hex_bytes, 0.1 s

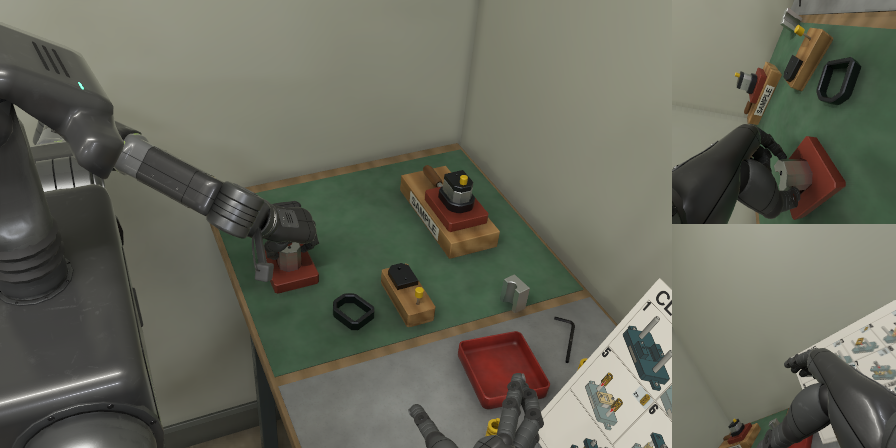R 149 675 507, 1 13 99, 93 -36 4, 96, tips 15 -12 123, 21 106 124, 4 106 125, -13 107 122, -28 104 102. L -79 896 998, -16 89 42, -94 0 -35, 26, tips 14 -19 124, 15 -75 125, 6 -45 62, -10 -43 56, -22 -42 51. Base. Camera 955, 0 64 77, 100 0 0

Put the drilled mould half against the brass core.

8008008008008008000008008008008008008008008008008008008008008008008008008008008008009A88008468008007B97FF80080082680080D8268007F381A800800800
